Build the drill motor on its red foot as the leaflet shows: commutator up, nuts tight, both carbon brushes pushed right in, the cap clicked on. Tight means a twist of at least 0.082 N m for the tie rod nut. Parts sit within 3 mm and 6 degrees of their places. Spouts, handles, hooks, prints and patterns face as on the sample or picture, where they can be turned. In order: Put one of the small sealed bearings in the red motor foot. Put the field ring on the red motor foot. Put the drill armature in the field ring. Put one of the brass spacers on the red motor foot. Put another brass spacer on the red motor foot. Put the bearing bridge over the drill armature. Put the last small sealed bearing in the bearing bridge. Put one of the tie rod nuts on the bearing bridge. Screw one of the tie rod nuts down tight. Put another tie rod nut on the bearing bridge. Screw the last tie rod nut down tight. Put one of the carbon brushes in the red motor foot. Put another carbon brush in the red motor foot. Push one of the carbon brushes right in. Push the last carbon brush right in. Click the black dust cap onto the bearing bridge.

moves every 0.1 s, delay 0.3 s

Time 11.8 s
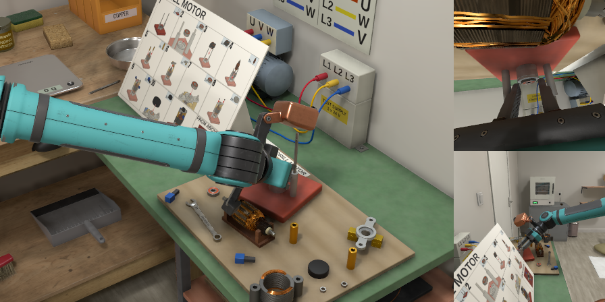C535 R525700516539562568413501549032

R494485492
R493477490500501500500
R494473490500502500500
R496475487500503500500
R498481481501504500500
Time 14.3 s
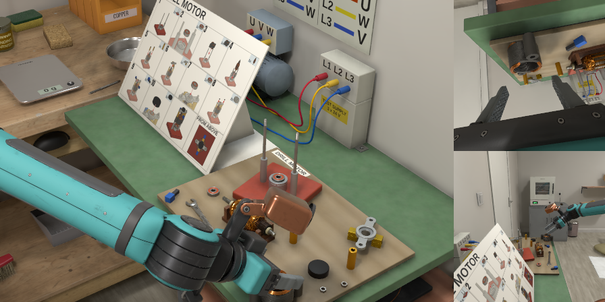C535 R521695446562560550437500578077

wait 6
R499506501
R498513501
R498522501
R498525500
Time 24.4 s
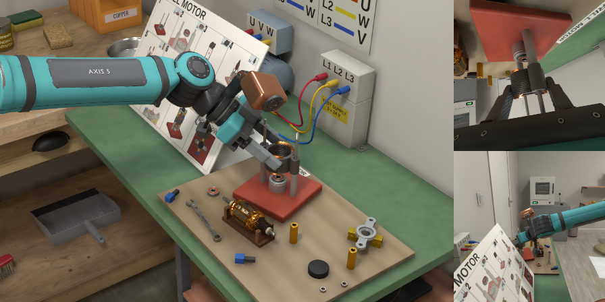C535 R526689515577560479526500597063

hold
R499493500500499500500
R500488500500496500500
R500483501500491500500
R500481502500485500500
R499480502500481500500
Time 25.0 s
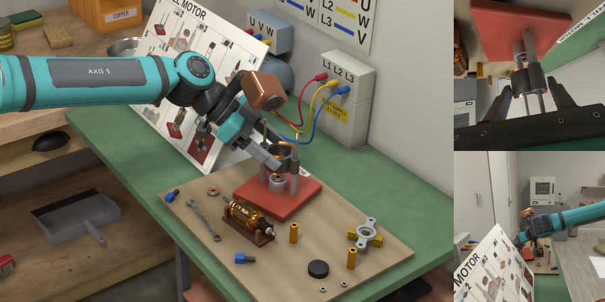C535 R526689515577560479526500597063

R499478501500478500500
R499478501501477500500
R498478500501476500500
R497478499501477500500
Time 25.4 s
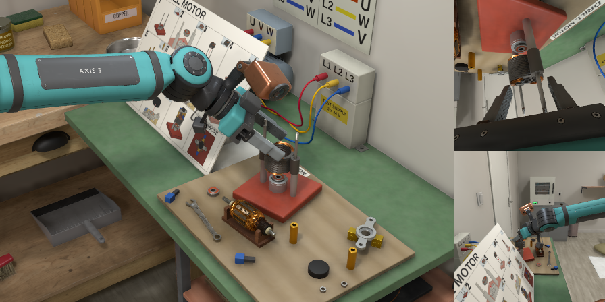C535 R526683516579561492509501600063

R497479497500477500500
R497481495500478500500
R496483494500478500500
R496484490500479500500
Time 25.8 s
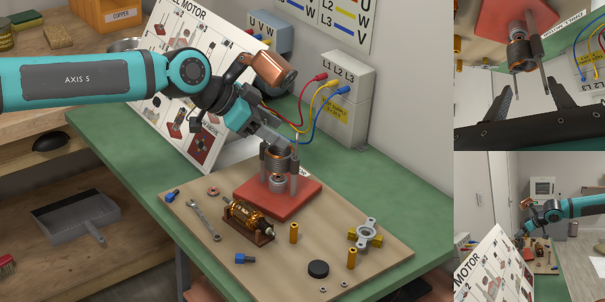C535 R526676516578561514482500598063

R494485488500478500500
R494488487500477500500
R494490487500476500500
R493493485500476500500
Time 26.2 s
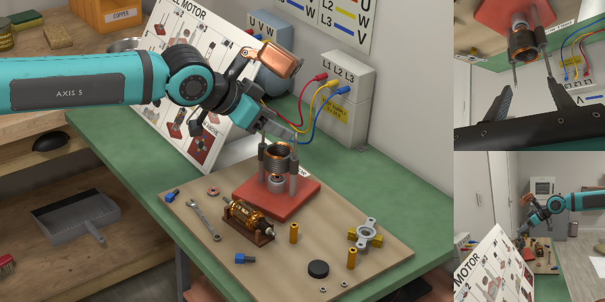C535 R525671513572562532459500591063

R493496484500476500500
R492499483500476500500
R492500483500476500500
R492502483500476500500
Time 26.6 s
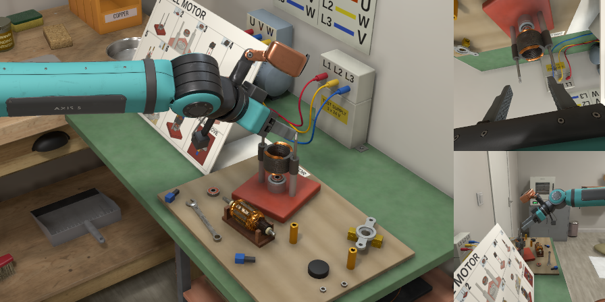C535 R523668509560562550436501577063

R492503483500476500500
R491506483500477501500
R491507483500477501500
R491509484500477501500
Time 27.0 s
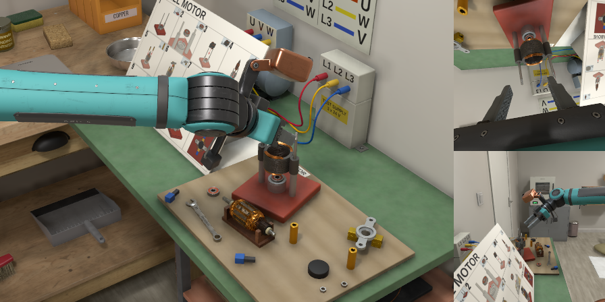C535 R521669503544562564417501556063

R491511485500476500500
R492514486500476500500
R492515487499476500500
R492516488499476501500
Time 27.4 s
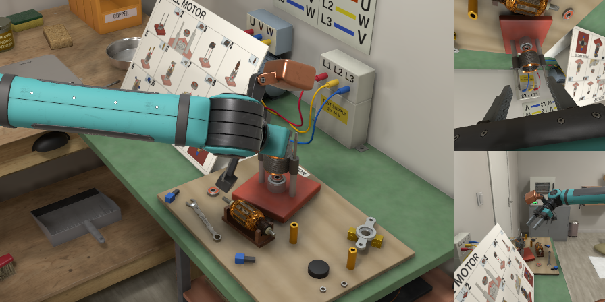C535 R518671497525562574405501532063

R492517489499476501500
R492518491499476501500
R493519492499476501500
R493519493499476500500
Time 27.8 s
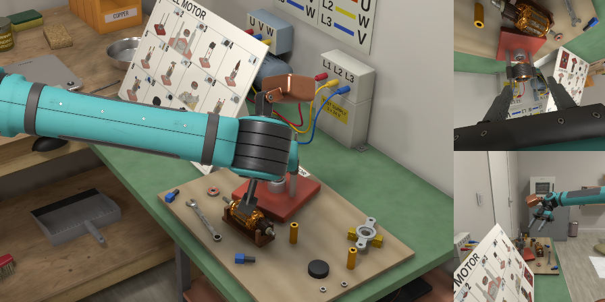C535 R516676493505563578400501505063

R493520493500477500500
R493520494500477500500
R494520495500477501500
R494519496499476501500
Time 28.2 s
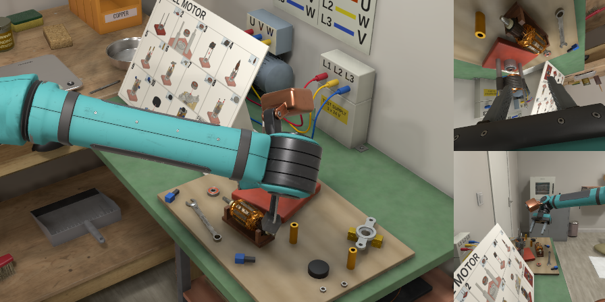C535 R514683490483564575403501478063

R495519497499477501500
R495517497499479500500
R496514498499483500500
R496510498500487500500
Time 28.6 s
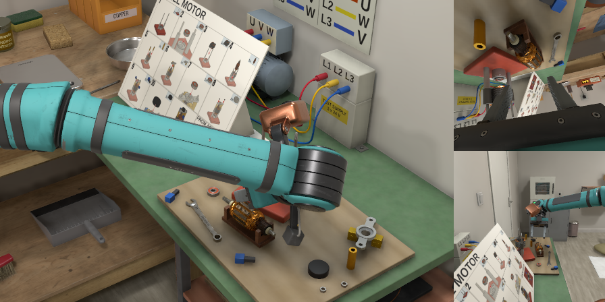C535 R512690488464564568412501452063

R497507499500491500500
R498504499500494500500
hold
hold
